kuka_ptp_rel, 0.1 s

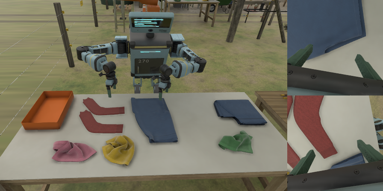R joints 125 65 -100 117 -88 86 -25, 446 -320 135, 1 0 -100, -97 24 -1, 109. L joints 110 23 -83 95 -95 96 -52, 505 73 132, 0 0 -100, -83 55 0, 109. Torso joints 410. Base. Camera 1616 -172 931, -81 7 -58, 7 100 1

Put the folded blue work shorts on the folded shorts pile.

R: PTP_REL {A1 -1.32, A2 -2.39, A3 0.51, A4 -1.92, A5 0.19, A6 -1.75, A7 -0.63}
R: GRIP(101.1)
L: PTP_REL {A1 -0.80, A2 0.10, A3 0.29, A4 -1.22, A5 -0.26, A6 -1.28, A7 1.47}
L: GRIP(102.0)
